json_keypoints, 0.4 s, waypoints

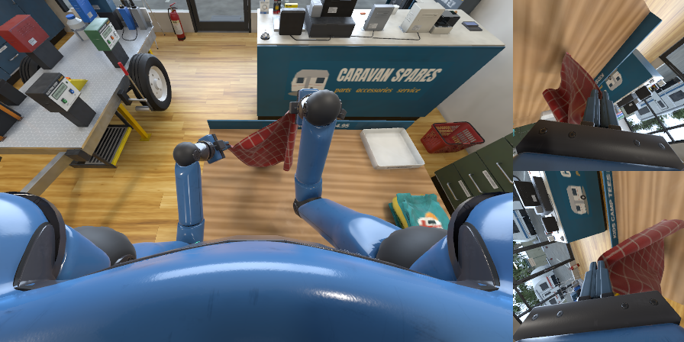R 560 -143 459, 75 0 -66, -66 0 -75, 2. L 519 129 297, 65 -35 -68, 76 39 52, 6. Base. Head 0 62. Camera 95 0 873, 47 0 -88, 0 -100 0
{"right": {"points": [469.4, -142.5, 538.4, 566.9, -142.5, 467.6, 552.6, -142.5, 451.2]}, "left": {"points": [441.6, 170.3, 378.2, 528.9, 133.6, 303.4, 509.3, 123.4, 290.0]}, "base": [0.0, 0.0, 0.000], "head": [0.001, 1.082]}

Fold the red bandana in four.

{"right": {"points": [451.9, -154.2, 518.0, 544.5, -154.8, 441.0, 530.5, -154.8, 426.7]}, "left": {"points": [437.7, 178.6, 432.3, 523.8, 158.1, 350.6, 508.7, 153.8, 338.2]}, "base": [0.1, 0.1, 0.000]}
